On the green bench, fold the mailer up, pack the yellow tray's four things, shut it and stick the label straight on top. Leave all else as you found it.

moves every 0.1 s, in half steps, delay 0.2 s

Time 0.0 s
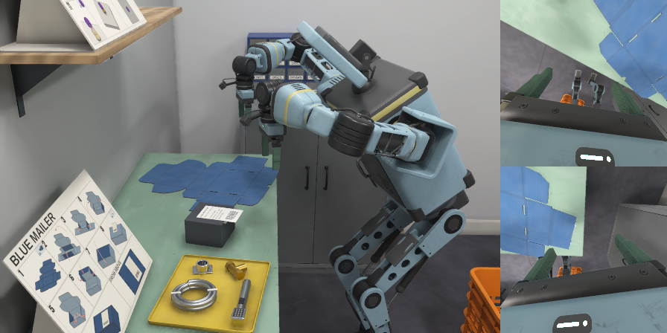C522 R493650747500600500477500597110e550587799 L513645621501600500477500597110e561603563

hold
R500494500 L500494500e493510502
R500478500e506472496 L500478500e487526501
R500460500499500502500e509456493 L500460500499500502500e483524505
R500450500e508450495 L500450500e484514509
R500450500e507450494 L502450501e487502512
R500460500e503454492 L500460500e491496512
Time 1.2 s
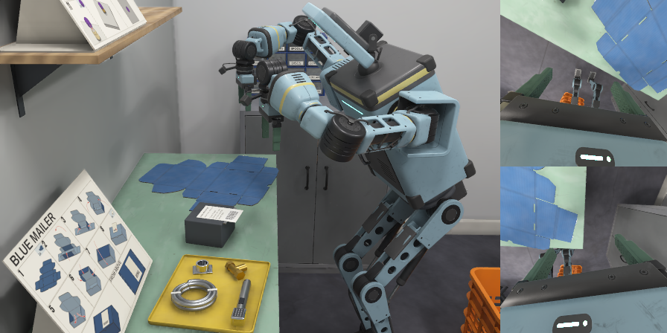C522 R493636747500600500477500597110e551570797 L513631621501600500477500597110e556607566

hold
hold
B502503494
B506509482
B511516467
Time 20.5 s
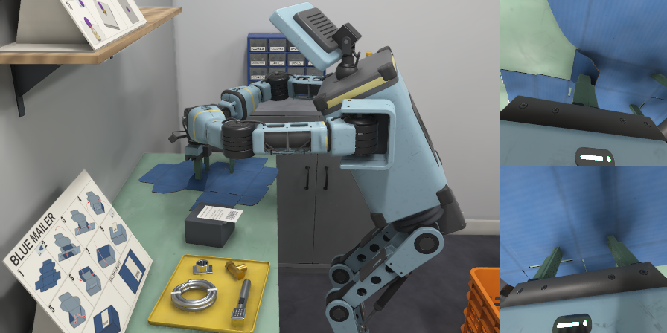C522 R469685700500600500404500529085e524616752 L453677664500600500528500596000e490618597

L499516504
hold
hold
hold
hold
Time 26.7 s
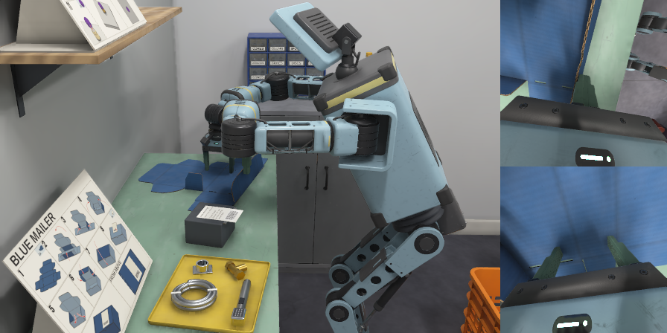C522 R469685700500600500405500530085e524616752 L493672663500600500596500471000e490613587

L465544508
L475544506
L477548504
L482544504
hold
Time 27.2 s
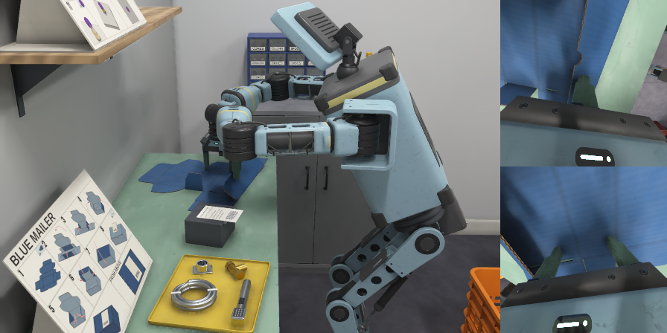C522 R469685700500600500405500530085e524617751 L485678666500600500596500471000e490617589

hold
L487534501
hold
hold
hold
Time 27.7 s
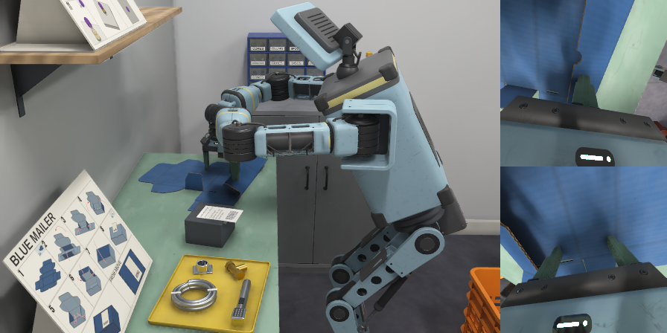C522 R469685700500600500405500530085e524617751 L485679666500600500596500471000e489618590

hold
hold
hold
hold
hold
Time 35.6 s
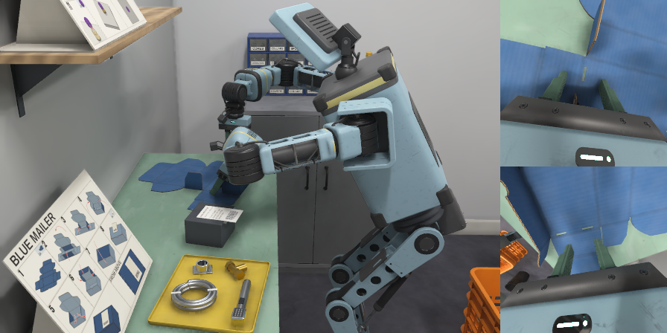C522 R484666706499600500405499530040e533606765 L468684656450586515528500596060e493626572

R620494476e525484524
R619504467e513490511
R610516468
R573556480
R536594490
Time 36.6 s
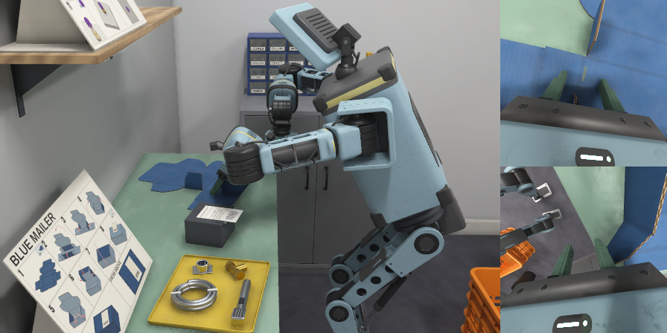C522 R526680699500600500405499530040e539613773 L468684656450586515528500596060e493626572

R445500539
R444500518
R446500495
R455500477
R462502465e466496464
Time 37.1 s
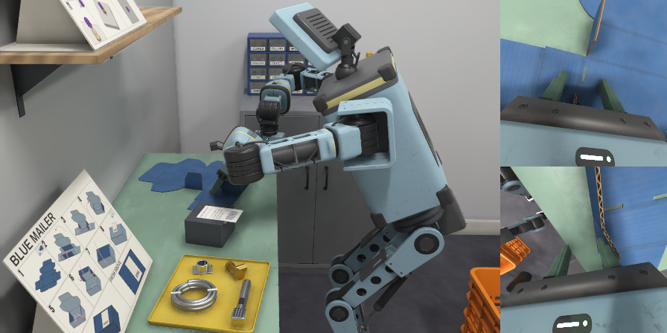C522 R514683708499600500405499530050e542613777 L468684656450586514528500596060e493626572

R463502463
R464502465500500500480
R474502467
R489502466500498500471
R498502471
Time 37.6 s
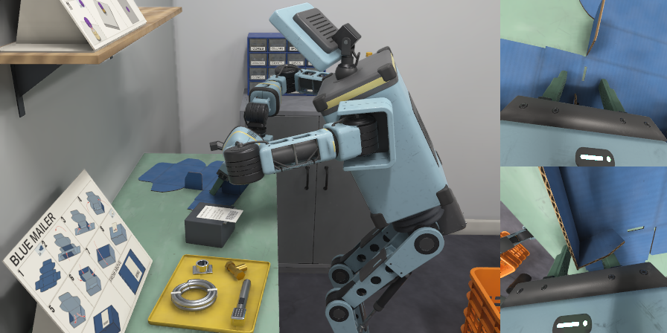C522 R503683699499600500405499530043e534613768 L468684656450586514528500596060e493626572

R498500478499500502491
R501502485500500500492
R500500489 L501522503
R499500491499500502497
hold
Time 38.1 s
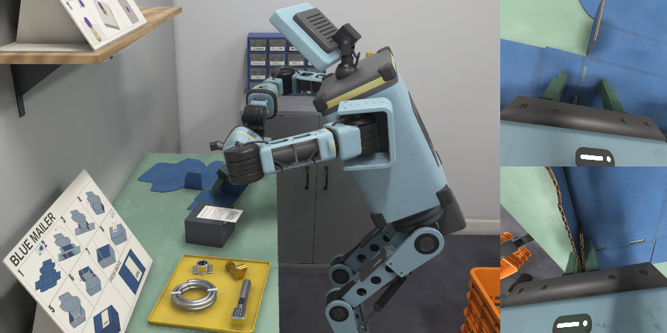C522 R503683694500600501405500530007e530613763 L467684656450585514528500596060e493626572

hold
R492498499499498502533 L501524503
R487492506499498502540 L501526503
R490480522499498502540
R499470538500498500526
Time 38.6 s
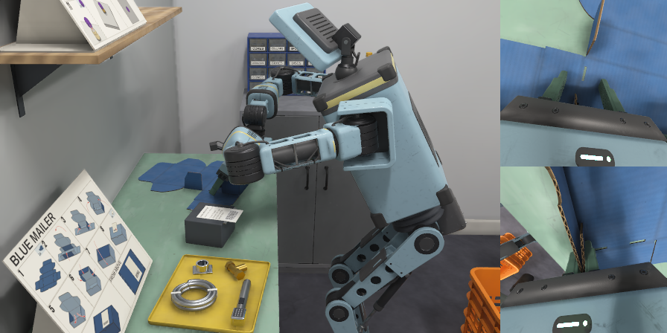C522 R503683693500600501405500531009e530613763 L467684656450585515529500596060e493626572

R516458542e530470539
R526448539500504500460e533464538
R503452537500524500460e528472529
R470458540500548500460e520480520
R447470545500568500466e514484514
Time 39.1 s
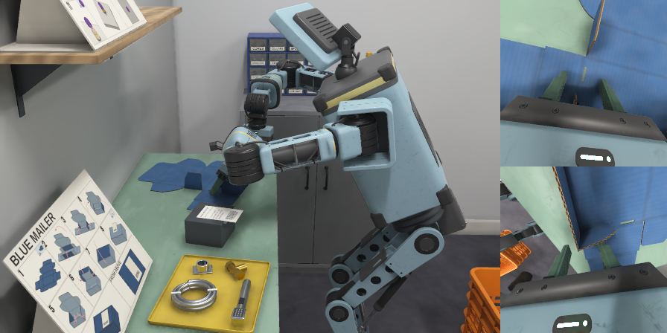C522 R505673702499600501405499531049e537607771 L467684656450586515529500596060e493627572

R439484550500578500500e508492507
R435498551500582500500e503498503
R435512551500584500500e498508499
R435518551500584500500e495508496
R433516550499584502500
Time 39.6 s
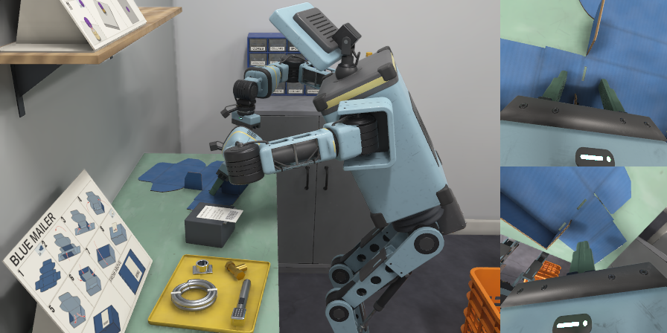C522 R492666714500600500442500582000e540604774 L467684656450586515529500596060e493626572

R435518549502582501500
R440524546502578501500
R458546534499554502500
R476566519499526502500e490528492
R488562509502510501500e494522493
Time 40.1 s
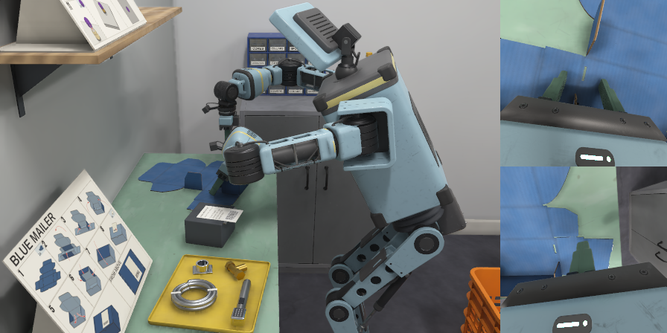C522 R475671728501600500518499598000e537607771 L467684656450586515529500596060e493626572

R495548502e497520497
R498536499e497514497
R497530501
R497518501
hold
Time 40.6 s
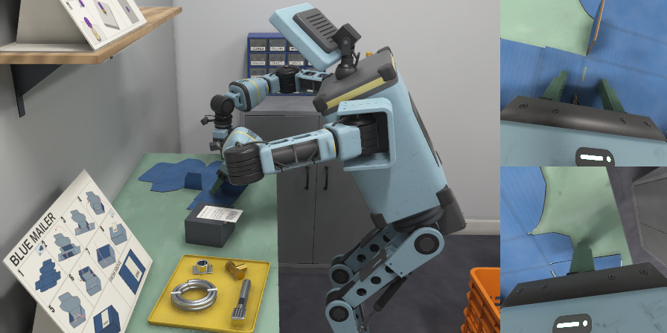C522 R472685730500600501530499595000e535614770 L467684656450586515529500596060e493626572

hold
R493506489500502500500
R491502479
R491502479498502499500
hold
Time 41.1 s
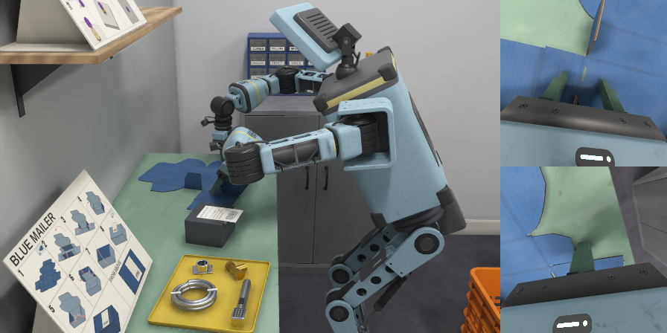C522 R472685729500600501531499595000e535614769 L467684656450585515529500596060e493626572

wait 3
R496502494
R495502492
R495494492
R495486490
R494476487
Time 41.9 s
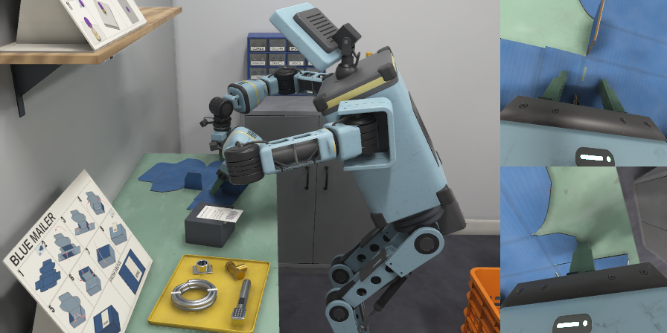C522 R471685728500600501532499595000e534614768 L467684656450586515528500596060e493626572

R495472485
R492468480
R492466476
R490470469
R488476464
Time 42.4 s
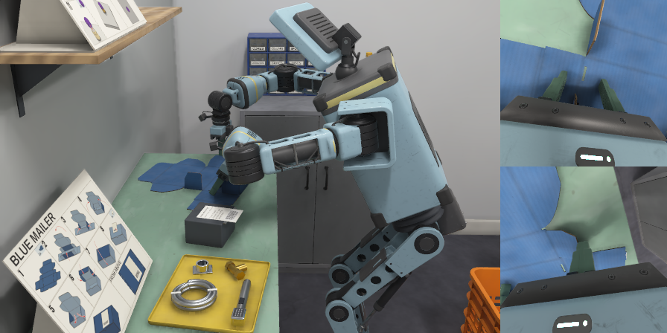C522 R470678725500600501532499595000e533611767 L467684656450586514528500596060e493626572

R485486454e479488469
R482498444
R479502447
R481508454500500500500
R484516458
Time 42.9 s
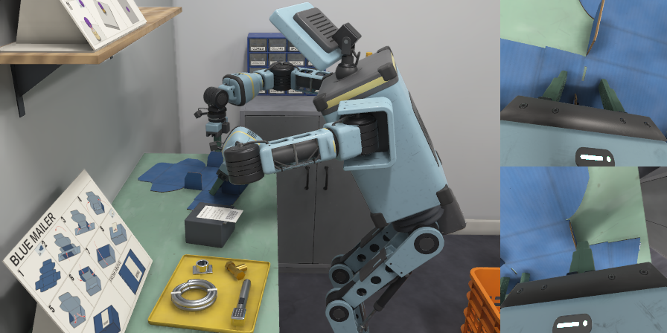C522 R467673714500600500531500595000e529608760 L467684656450586514528500596060e493626572

R485524460
R486532467
R489534477
R492532486
R495526492
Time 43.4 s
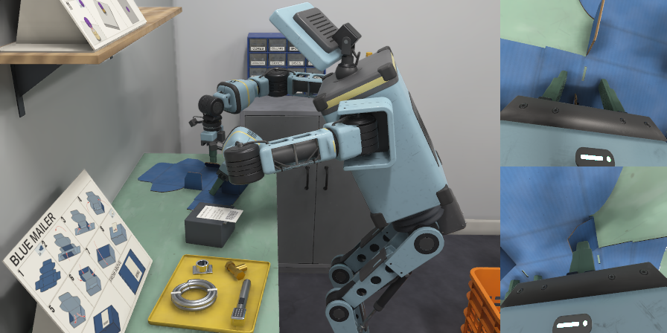C522 R463679703500600500531500595000e523612750 L467684656450586514528500596060e493626572

R497516497e498500495
R498508499
hold
R497502501
hold
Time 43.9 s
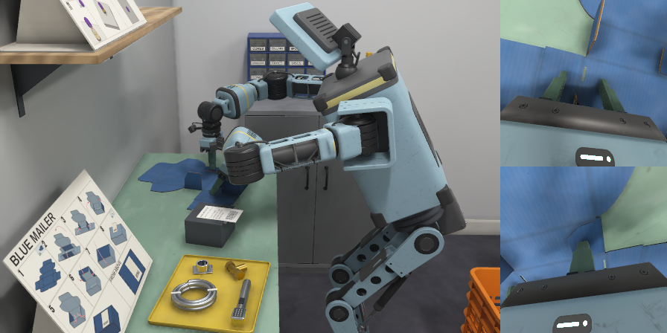C522 R463683701500600500531500595000e522614747 L467684656450586514528500596060e493626572

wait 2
R500496511
R504490523
R511480540
R512474555500498500500
R491474559
R466482551
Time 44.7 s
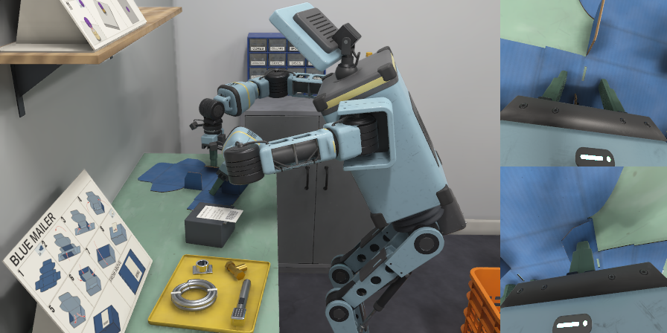C522 R464680706500600500531500595000e524612752 L467684656450586515528500596060e493626572

R445496533
R438508513
R458514493
R483516483
R494510487
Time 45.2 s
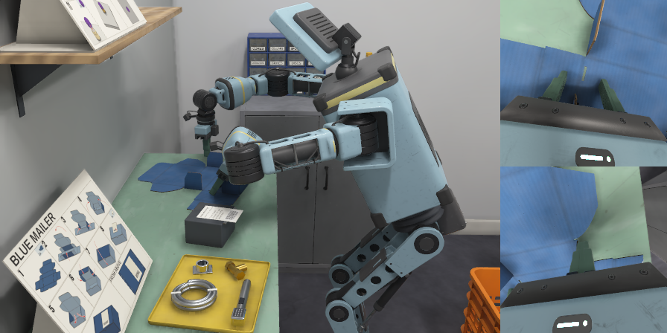C522 R455676717500600500531500595000e524613750 L467684656450586514528500596060e493626572

hold
hold
hold
R506508500e502492507 L501530503
R516510497 L501532503
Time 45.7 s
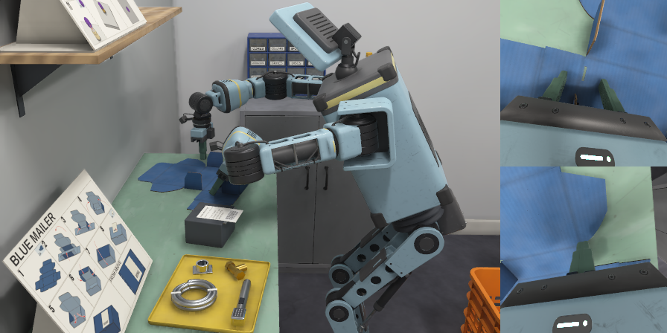C522 R453678715500600500530500595000e522614747 L467684656450586514528500596060e493626572

R517498495501500503500 L501534503
R515486493502500505500
R518478492503500510500
R521474489503500510500
R526472488502500511500
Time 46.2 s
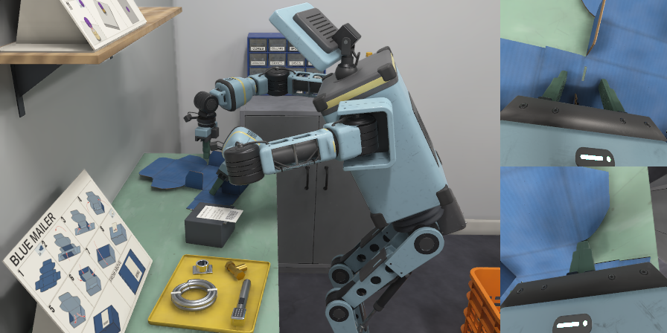C522 R456677714497600502531499595000e524611751 L467684656450585515530500595060e493626572

R529474485504500512500
R534478483504500512500
R539484482504498512500
R539492482504500512500
R535498485502500511500
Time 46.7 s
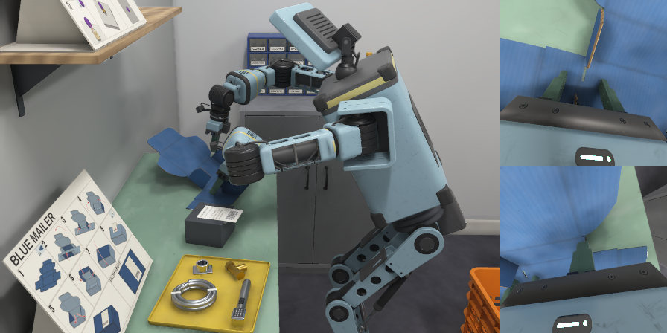C522 R464668711482598506531499595000e529605759 L468684656450585516530500595060e493626571

R523504489
Re502492501
hold
hold
R503510499
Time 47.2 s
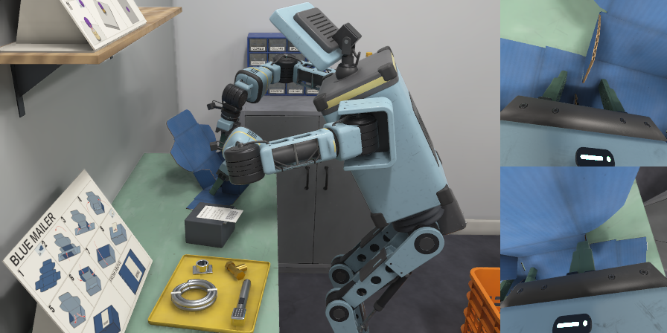C522 R471666708474596508531500595000e532601763 L468684656450585516530500595060e493626571

R515510495500504500500
R526512493501506503500
R531516492502504505500
R528518493504502508500
R517516495
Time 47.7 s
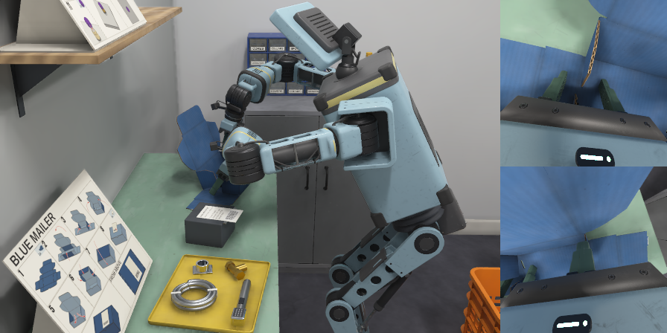C522 R474666707472596510533500594000e532600764 L468684656450585516530500595060e493626572

R504514501
hold
hold
R502514501502500505500 L496518494499500497500
R506514500506500513500 L493506489499504497460
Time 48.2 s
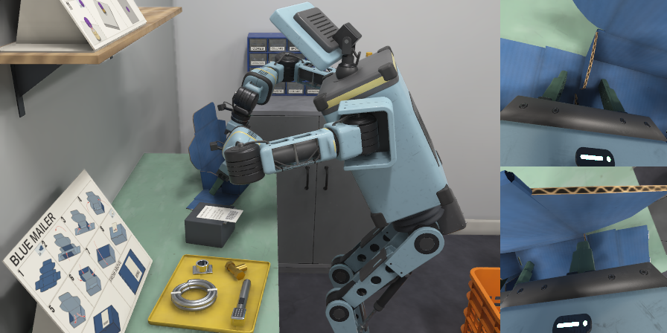C522 R478667706469594511534500594000e533600765 L468684656450585516530500595060e493626572

R504514500505500510500 L493504489500504500460
L495504492500502500460
L497504501500502500460
L499504504500500500472
hold
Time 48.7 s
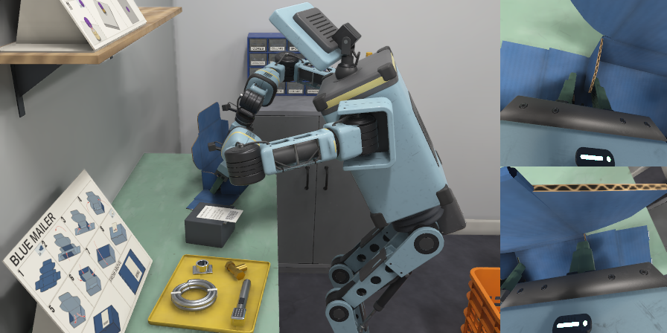C522 R479667705462592514533500594000e533600765 L467684655452586517533500594021e494626569

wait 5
L497504497499500502500
hold
hold
R499510504
R500500504499500497500 L497508497
R509488512498502493500 L497514497
R536490535492502480500 L497518497
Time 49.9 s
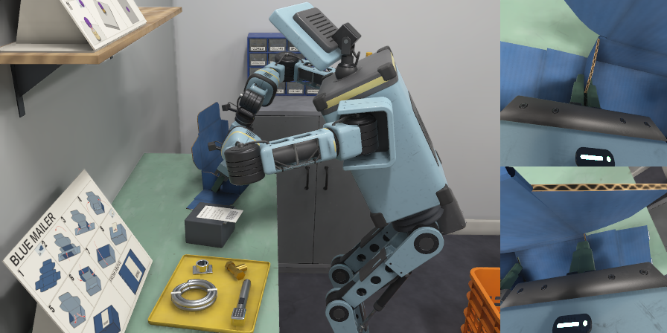C522 R479667705462592513533500594000e533600765 L467684655452586517533500594003e494626570

R563498561487500465500 L497522497
R573516580487500461500e560510569
R568528587487500465500e566516565
R556542591490500475500e568524559
R543556591494500483500
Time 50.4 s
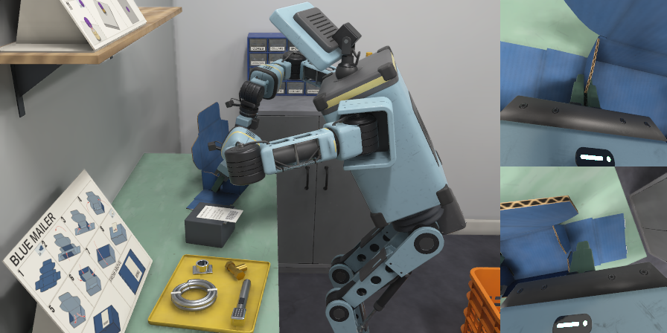C522 R491667718483598506534500594000e544601777 L467684655452586517533500594002e494626570

R533554578496500488500
R527550565499500491500
R515540540500500494500
R504534518
R500532506
